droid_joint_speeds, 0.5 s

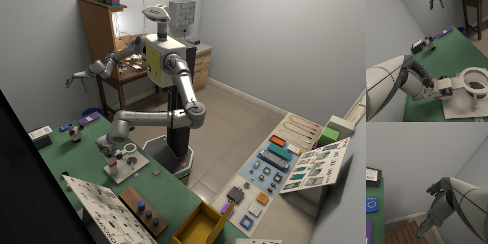R joints 29 54 -49 129 0 -91 91, 603 -277 205, 35 -3 -94, 85 -42 32, 104, tips 9 -10 133, 25 112 135, 6 113 135, -11 113 131. L joints 26 77 -27 105 101 -59 -37, 577 424 183, 1 -1 -100, -52 86 -1, 21, tips 15 -32 134, 26 -68 135, 6 -70 135, -11 -46 60. Torso joints 791. Base. Camera 673 1176 956, -45 -64 -62, -84 54 7

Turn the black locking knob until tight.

[0.00, 0.00, 0.00, 0.00, 0.00, 0.00, 0.00, 0.00, 0.000, 0.000, 0.000, 0.000, 0.000, 0.000, 0.000, 0.000, 0.000, 0.000, 0.000, 0.000, 0.00, 0.00, 0.00, 0.00, 0.00, 0.00, 0.00, 0.74, -0.003, 0.088, 0.037, 0.007, -0.040, 0.012, 0.000, -0.046, 0.018, 0.000, 0.000, 0.000, 0.000, 0.000, 0.000, 0.000]
